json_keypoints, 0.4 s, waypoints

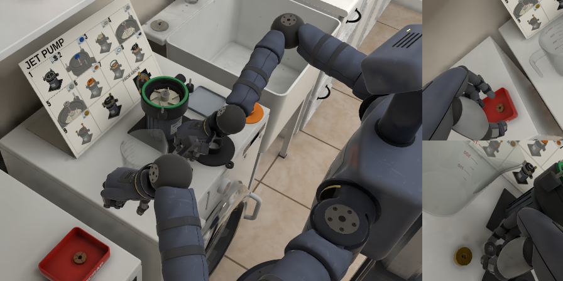R 499 9 33, 0 0 -100, 100 0 0, 9, tips 15 29 124, 15 63 125, 7 44 68, -10 40 60, -21 39 55. L 462 322 216, 0 0 -100, -100 0 0, 25, tips 14 -19 125, 15 -74 125, 7 -43 74, -10 -40 66, -22 -39 60. Base. Camera 118 760 1059, 26 -61 -75, -87 -49 11
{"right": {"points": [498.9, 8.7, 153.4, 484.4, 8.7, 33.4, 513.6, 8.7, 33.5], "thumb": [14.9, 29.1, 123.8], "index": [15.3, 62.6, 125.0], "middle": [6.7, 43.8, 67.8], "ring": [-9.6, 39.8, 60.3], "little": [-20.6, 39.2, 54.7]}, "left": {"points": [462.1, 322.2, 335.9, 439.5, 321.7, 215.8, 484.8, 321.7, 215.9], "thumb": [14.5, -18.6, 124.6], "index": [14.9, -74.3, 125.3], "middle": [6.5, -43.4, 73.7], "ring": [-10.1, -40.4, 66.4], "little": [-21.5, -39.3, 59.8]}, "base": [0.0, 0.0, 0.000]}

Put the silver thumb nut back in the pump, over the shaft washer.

{"right": {"points": [499.1, 8.1, 244.4, 489.2, 8.1, 124.4, 509.2, 8.1, 124.4], "thumb": [16.2, 45.0, 119.1], "index": [17.4, 47.4, 120.1], "middle": [6.8, 43.8, 63.4], "ring": [-9.6, 40.8, 57.3], "little": [-21.1, 40.3, 51.6]}, "left": {"points": [461.6, 322.0, 336.2, 438.9, 321.6, 216.1, 484.7, 321.7, 216.2], "thumb": [14.6, -18.6, 124.7], "middle": [6.5, -43.5, 73.9], "ring": [-10.1, -40.6, 66.4], "little": [-21.3, -39.3, 59.8]}, "base": [-0.1, 0.0, 0.000]}
